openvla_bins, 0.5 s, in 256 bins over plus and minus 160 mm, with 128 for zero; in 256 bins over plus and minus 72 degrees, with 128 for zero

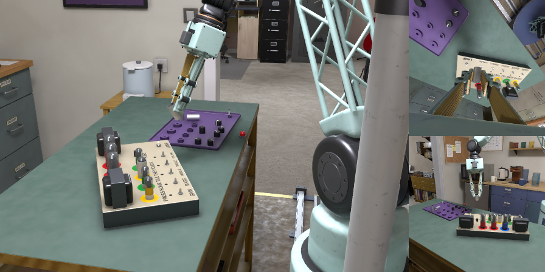R -76 -95 1344, -35 92 14, 35 27 -90, 25. Base. Camera 595, -1 -93 -37

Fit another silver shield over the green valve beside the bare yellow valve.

107 164 43 121 114 148 0 128 128 128
